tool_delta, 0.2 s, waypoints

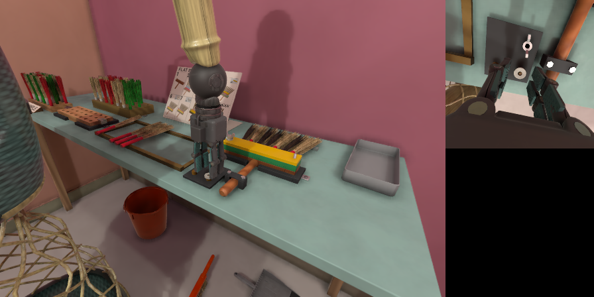R -32 303 491, 0 100 0, 80 0 -60, 42. Base. Camera 355, 1 45 89, 100 -2 0

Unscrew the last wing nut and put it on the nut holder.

R514495474500500533508 B500500500
